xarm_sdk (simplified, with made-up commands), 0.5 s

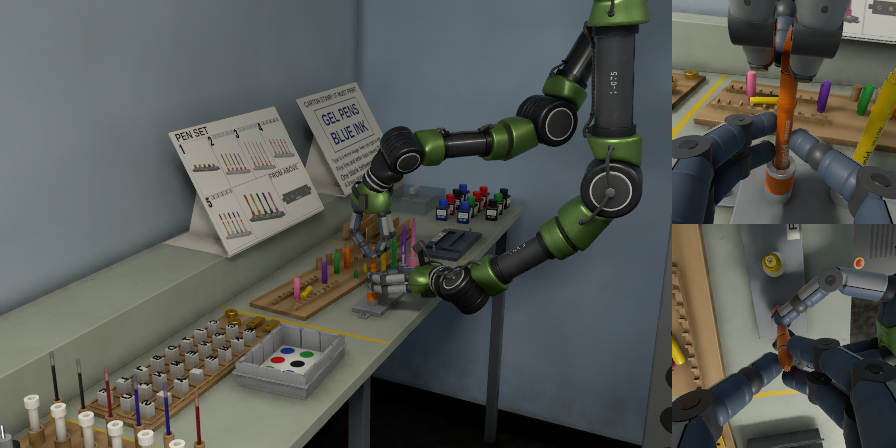R 516 174 989, -3 1 -100, -100 2 3, 0, tips 0 -9 145, 12 11 147, -12 5 146. L 507 167 925, 99 0 -17, 0 -100 0, 7, tips 0 12 145, 12 -12 147, -12 -12 146. Base. Camera -114 1621 1545, 42 -86 -30, -90 -44 0
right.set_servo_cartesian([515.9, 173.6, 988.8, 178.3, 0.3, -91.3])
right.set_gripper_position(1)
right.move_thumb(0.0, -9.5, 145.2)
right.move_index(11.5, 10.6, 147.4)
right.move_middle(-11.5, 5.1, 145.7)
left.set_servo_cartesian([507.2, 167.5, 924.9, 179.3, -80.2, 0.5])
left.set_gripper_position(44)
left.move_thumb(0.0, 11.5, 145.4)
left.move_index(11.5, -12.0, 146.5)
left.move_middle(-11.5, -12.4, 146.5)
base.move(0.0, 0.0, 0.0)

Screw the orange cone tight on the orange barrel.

right.set_servo_cartesian([520.9, 169.0, 988.4, 172.4, -0.2, -162.3])
right.set_gripper_position(0)
right.move_thumb(0.0, -4.9, 144.1)
right.move_index(11.5, 5.5, 145.4)
right.move_middle(-11.5, 4.9, 145.7)
left.set_servo_cartesian([508.0, 167.9, 924.8, 179.5, -80.2, 0.2])
left.set_gripper_position(0)
left.move_thumb(0.0, 6.8, 143.6)
left.move_index(11.5, -8.2, 145.0)
left.move_middle(-11.5, -10.9, 146.0)
